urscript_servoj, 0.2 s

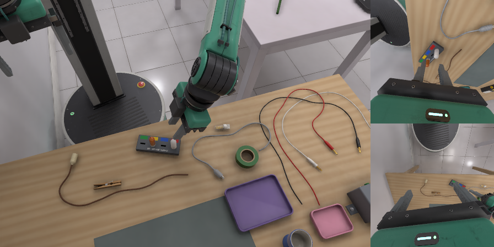R joints 110 22 -137 126 82 -48 100, 408 -116 300, 0 0 -100, 0 100 0, 110. L joints 41 24 -62 72 70 -72 -66, 587 96 105, -12 -37 -92, 98 -21 -4, 34. Torso joints 888. Camera 874 -44 684, -43 25 -87, 49 87 1
servoj([1.9161, 0.3839, -2.3940, 2.2039, 1.4265, -0.8353, 1.7409]) # right
rq_move(0) # right
servoj([0.7235, 0.4231, -1.0827, 1.2630, 1.2178, -1.2575, -1.1589]) # left
rq_move(177) # left
set_torso([0.888])

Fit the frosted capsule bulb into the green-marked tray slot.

servoj([1.9162, 0.3835, -2.3936, 2.2047, 1.4261, -0.8353, 1.7422]) # right
servoj([0.7175, 0.3858, -1.0884, 1.1924, 1.2256, -1.2145, -1.2884]) # left
